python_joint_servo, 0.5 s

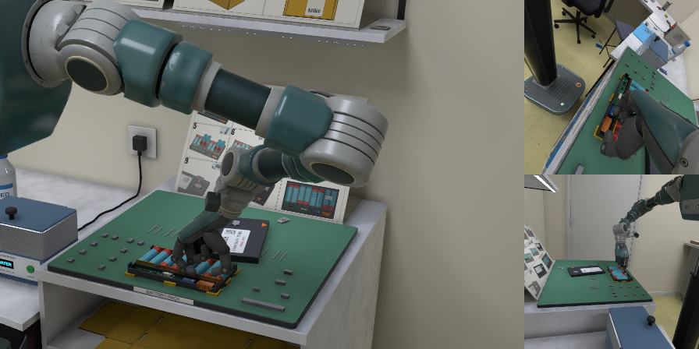R joints 33 72 -72 119 78 -49 -49, 303 -206 37, -3 -20 -98, 0 98 -20, 19, tips 17 23 107, 17 70 108, 6 44 66, -10 41 58, -22 41 52. Torso joints 835. Base. Camera -780 -726 677, 88 34 -34, 37 -93 4
arm.servo_j([0.568, 1.263, -1.258, 2.086, 1.356, -0.861, -0.859])
arm.gripper.move(0.019)
arm.move_thumb(0.017, 0.023, 0.107)
arm.move_index(0.017, 0.070, 0.108)
arm.move_middle(0.006, 0.044, 0.066)
arm.move_ring(-0.010, 0.041, 0.058)
arm.move_little(-0.022, 0.041, 0.052)
torso.move(0.835)
base.move(0.000, 0.000, 0.000)

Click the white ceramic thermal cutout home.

arm.servo_j([0.427, 1.434, -1.239, 2.211, 1.150, -0.518, -0.363])
arm.gripper.move(0.017)
arm.move_thumb(0.017, 0.025, 0.107)
arm.move_middle(0.006, 0.044, 0.074)
arm.move_ring(-0.010, 0.040, 0.064)
arm.move_little(-0.022, 0.039, 0.059)
